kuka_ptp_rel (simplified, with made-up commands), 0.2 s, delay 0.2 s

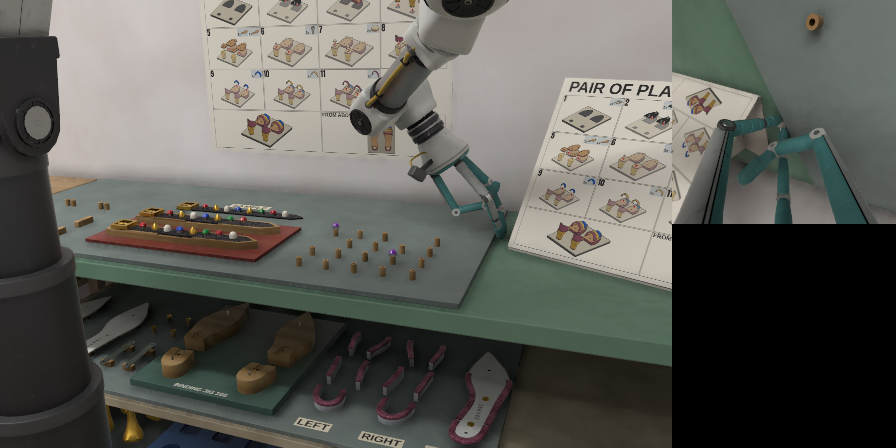R joints 62 40 -101 77 45 -81 17, 608 -431 11, 9 -56 -82, 80 53 -28, 33, tips 0 -11 200, -38 -22 123, -12 6 200. Torso joints 511. Base. Camera -457 -575 361, 88 37 -30, 38 -93 -3

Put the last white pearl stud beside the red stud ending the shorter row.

PTP_REL {A1 -2.74, A2 8.11, A3 5.71, A4 8.28, A5 2.97, A6 9.38, A7 10.57}
GRIP(16.6)
